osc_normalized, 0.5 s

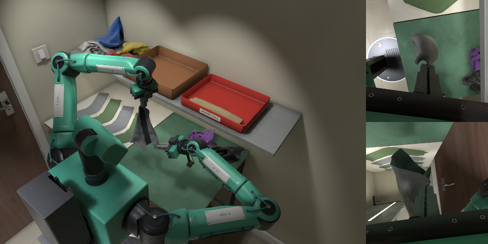R 418 23 1009, -15 89 -43, -98 -18 -3, 2. L 434 128 1200, 7 18 -98, 94 -33 1, 2. Base. Camera -263 -590 1960, 61 44 -66, 60 -80 3

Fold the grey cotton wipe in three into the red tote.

[0.011, -0.205, 0.133, -0.335, -0.093, -0.095, 0.99, -0.010, -0.009, -0.037, 0.024, -0.011, -0.382, 1.00, 0.000, 0.000, 0.000]
